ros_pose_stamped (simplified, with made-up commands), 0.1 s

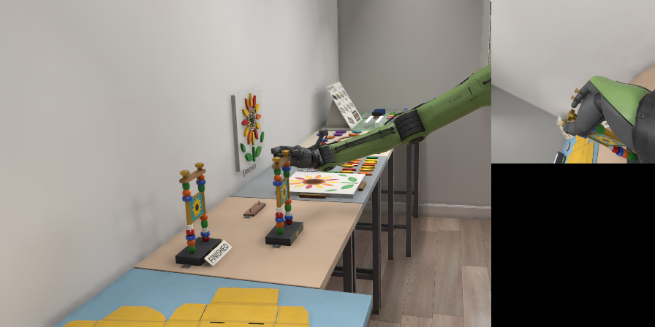R 530 -613 242, 75 62 23, 63 -77 3, 22, tips 15 21 124, 15 72 125, 7 43 71, -10 41 63. Base. Camera 1554 459 554, -62 -76 -22, -77 64 -6
pose: {position: {x: 0.5303, y: -0.6131, z: 0.2415}, orientation: {x: -0.579, y: -0.219, z: -0.743, w: 0.255}}
gripper: {position: 0.0215}
thumb: {thumb_x: 0.0151, thumb_y: 0.0212, thumb_z: 0.1241}
index: {index_x: 0.0155, index_y: 0.0720, index_z: 0.1250}
middle: {middle_x: 0.0067, middle_y: 0.0434, middle_z: 0.0712}
ring: {ring_x: -0.0098, ring_y: 0.0405, ring_z: 0.0628}
base: {forward: 0.0000, left: 0.0000, turn_left: 0.000}

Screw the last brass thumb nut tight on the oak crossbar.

pose: {position: {x: 0.5304, y: -0.6132, z: 0.2419}, orientation: {x: -0.579, y: -0.219, z: -0.743, w: 0.255}}
gripper: {position: 0.0222}
thumb: {thumb_x: 0.0152, thumb_y: 0.0207, thumb_z: 0.1242}
index: {index_x: 0.0155, index_y: 0.0714, index_z: 0.1250}
middle: {middle_x: 0.0062, middle_y: 0.0435, middle_z: 0.0741}
ring: {ring_x: -0.0098, ring_y: 0.0402, ring_z: 0.0659}
